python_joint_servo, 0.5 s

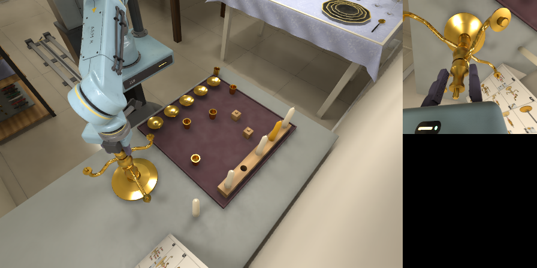R joints 17 47 -26 69 -137 -81 -148, 602 -311 188, 0 0 -100, 79 62 0, 41. Torso joints 480. Camera 942 -390 684, -39 42 -82, 72 70 2
arm.servo_j([0.293, 0.817, -0.449, 1.199, -2.385, -1.420, -2.575])
arm.gripper.move(0.041)
torso.move(0.480)

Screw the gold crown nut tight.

arm.servo_j([0.310, 0.796, -0.399, 1.227, -2.435, -1.394, -2.848])
